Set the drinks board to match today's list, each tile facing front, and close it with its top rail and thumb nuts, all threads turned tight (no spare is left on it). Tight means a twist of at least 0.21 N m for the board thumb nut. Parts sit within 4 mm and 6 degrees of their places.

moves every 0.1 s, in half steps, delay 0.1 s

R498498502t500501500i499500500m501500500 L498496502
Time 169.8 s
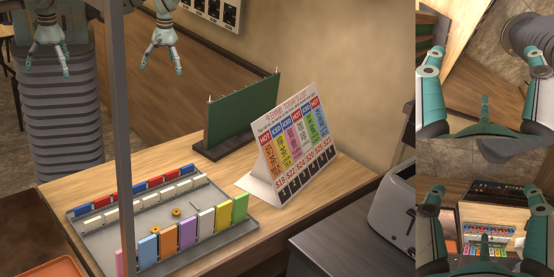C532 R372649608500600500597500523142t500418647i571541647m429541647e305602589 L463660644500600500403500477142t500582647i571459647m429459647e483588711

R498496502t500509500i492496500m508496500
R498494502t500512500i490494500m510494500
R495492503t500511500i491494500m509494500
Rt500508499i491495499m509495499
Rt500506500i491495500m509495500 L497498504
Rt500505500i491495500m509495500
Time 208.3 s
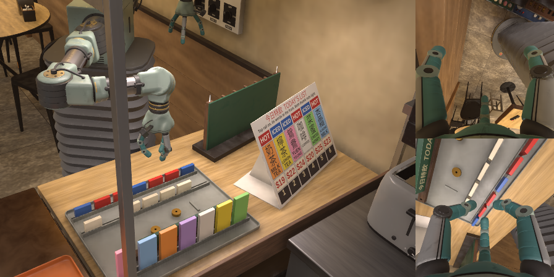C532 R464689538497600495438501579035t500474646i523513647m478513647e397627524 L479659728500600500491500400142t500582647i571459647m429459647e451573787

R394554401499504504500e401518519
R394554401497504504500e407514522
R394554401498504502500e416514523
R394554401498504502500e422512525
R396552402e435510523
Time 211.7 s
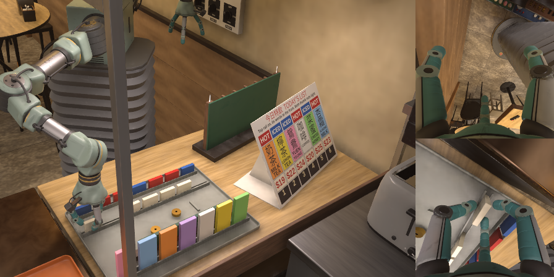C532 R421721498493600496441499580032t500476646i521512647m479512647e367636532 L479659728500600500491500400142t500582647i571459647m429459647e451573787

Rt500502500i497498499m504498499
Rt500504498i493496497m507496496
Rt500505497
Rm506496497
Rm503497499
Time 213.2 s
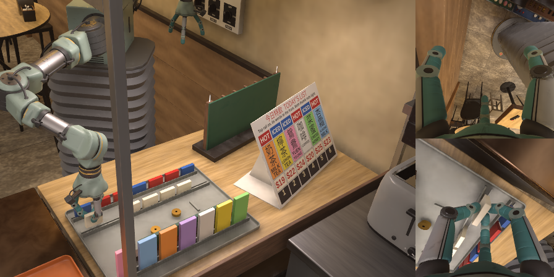C532 R422714499494600496441499580012t500483646i511507645m490507645e366635532 L479659728500600500491500400142t500582647i571459647m429459647e451572787

R569416592
R580424606500498500500i497498498m503497498
R585430613500498498500
R587432615e557492478
R584432617501496496500e571494476
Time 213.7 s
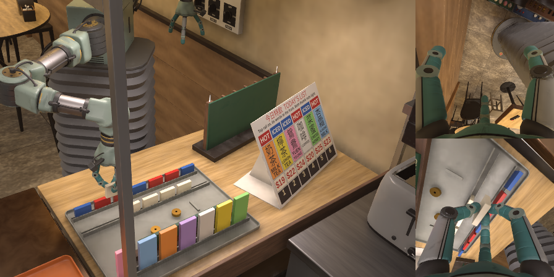C532 R436699516494600495440500580011t500483646i510507644m491507645e370630530 L479660728500600500491500400142t500582647i571459647m429459647e452573787

R585432615e586494475
R587432615499496496500e596494477
R586432617499496496500i499497499
R586432617499494496500
R585432615501494496500
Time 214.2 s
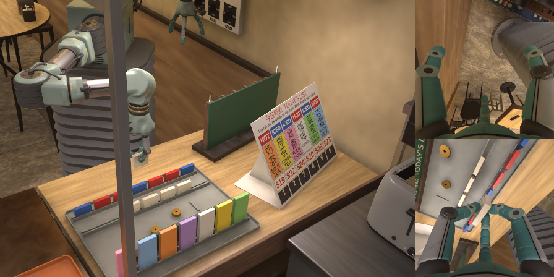C532 R453686538497600494438502579011t500483646i510507644m491507645e385629526 L479659728500600500491500400142t500582647i571459647m429459647e451573787

R585432615501494496500
R585432615501494496500
R586432617501494496500
R586432617501494496500
R586432617501494496500
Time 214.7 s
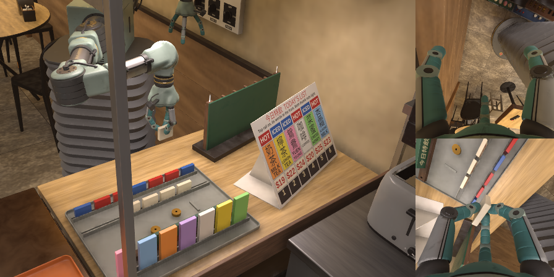C532 R471674559499600494435504576011t500483646i510507644m491507645e410624524 L479660728500600500491500400142t500582647i571459647m429459647e452573787

R586432617499496496500
R584432617499496496500
R584432617499494494500e643448565
R586434617i500497500m501496499
R586438617501494494500
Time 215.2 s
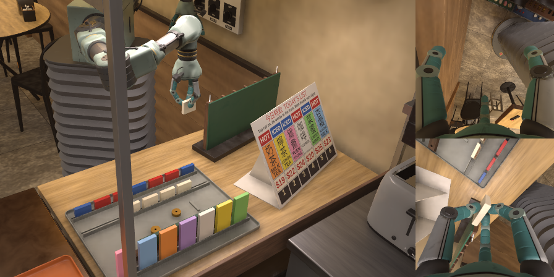C532 R488661581502600493433506574011t500483646i510507644m491507645e439616531 L479660728500600500491500400142t500582647i571459647m429459647e451573787

R588444618i498498499m502497499
R590454620501496496500
R592468622499496496500
R593484625499496496500
R593500625499496496500
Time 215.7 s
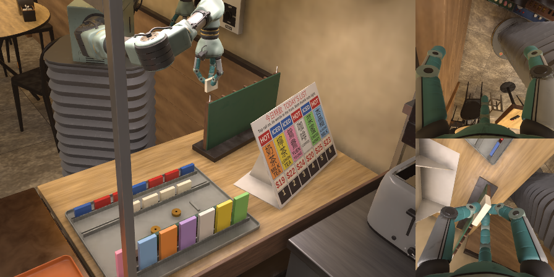C532 R506652603504600493431508572011t500483646i510508645m491507645e463607548 L479660729500600500491500400142t500582647i571459647m429459647e451573787

R592516622501496496500
R590530620
R583542613
R577548603
R562544584
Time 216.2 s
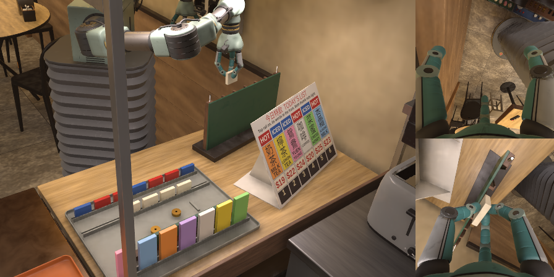C532 R525657626506600493430509570011t500483646i510508645m491507645e481607570 L479660729500600500491500400142t500582647i571459647m429459647e451573787

R547538563
R528524538i499497499m502497498
hold
R503502505
hold
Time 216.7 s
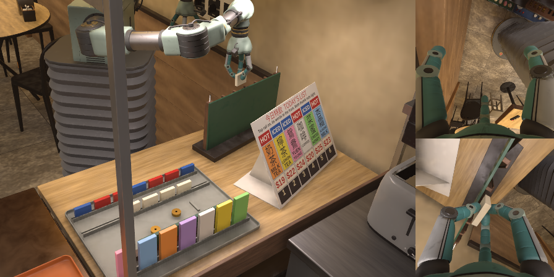C532 R533663636506600493429509570011t500483646i510507645m491507645e489611582 L479660729500600500491500400142t500582647i571459647m429459647e451573788

hold
hold
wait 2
R496498497
R495498495
hold
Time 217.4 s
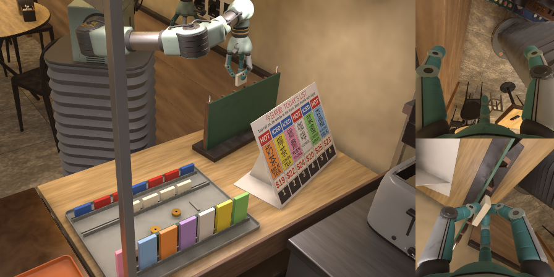C532 R533663636506600493429509570011t500483646i510507645m491507645e489612583 L479660729500600500491500400142t500582647i571459647m429459647e451573788

hold
hold
hold
R494514497498500498500
R493528495497498495500
R491530492
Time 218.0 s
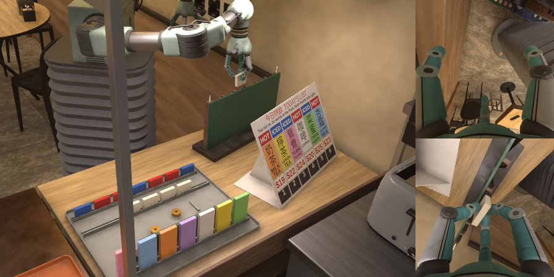C532 R533663636507600493430510570011t500483646i510507645m491507645e489612582 L479660729500600500491500400142t500582647i571459647m429459647e451573788

R492520490497500495500
R494508491
R494502491
R497504493498500502500
R501510496497500504500
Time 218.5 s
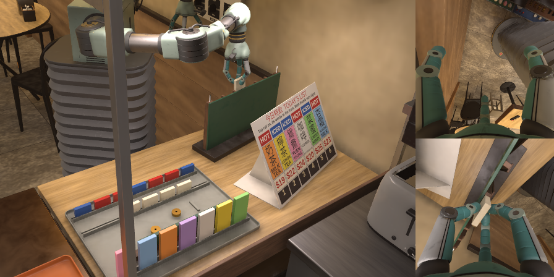C532 R532668635509599491430513570011t500483646i510507645m491507645e488614581 L479660729500600500491500400142t500582647i571459647m429459647e451573788

R504522499494500509500
R504530501494500511500i500496500m500497500
R504524501
R500514500497500506500
Ri499498499m501497499
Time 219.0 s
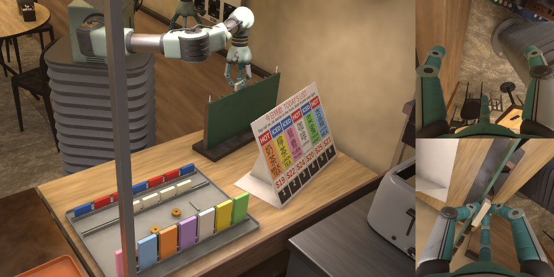C532 R533672635504599488429511570011t500483646i510507645m491507645e490615584 L479660729500600500491500400142t500582647i571459647m429459647e451573788

hold
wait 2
Rt500505498
Rt500503499i501499500m498499500
Rt500498500i506502501m493502501
Rt500496500i509503502m490504502
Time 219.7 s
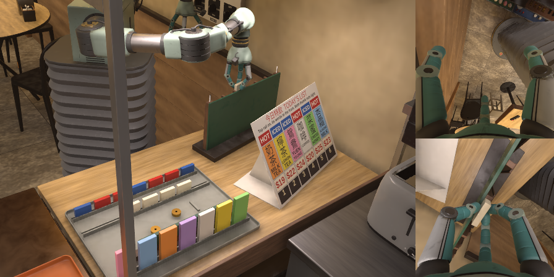C532 R533673635503599488429511570011t500483646i510507645m491507645e490616584 L479660729500600500491500400142t500582647i571459647m429459647e451573788

Rt500495500i509503502m490504502
hold
R498494498
R497472495i501501500m499500500
R496448489i501501500
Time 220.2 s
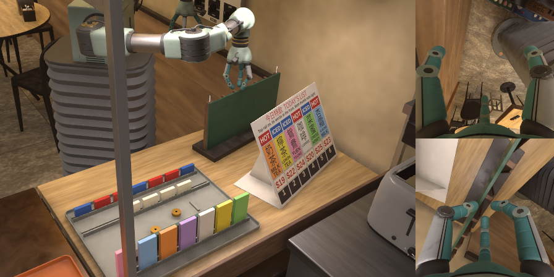C532 R533672635503599488429511570028t500477646i519511647m481512647e490616584 L479660729500600500491500400142t500582647i571459647m429459647e451573788

R485436457
R476442418t500499500i501501500m499501500
R465462382502502500500
R458480360t500498500i501501500m498501500
R454496351504504503500t500499500
